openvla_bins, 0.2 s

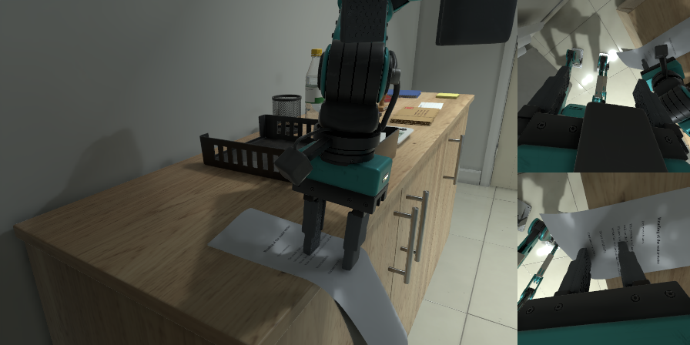R 88 93 458, -4 92 39, -83 -24 50, 40. L 79 -82 203, 3 94 34, -19 -33 93, 94. Camera 987, -3 -94 -34

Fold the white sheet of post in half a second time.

130 131 128 144 120 150 109 128 128 128 128 128 128 255
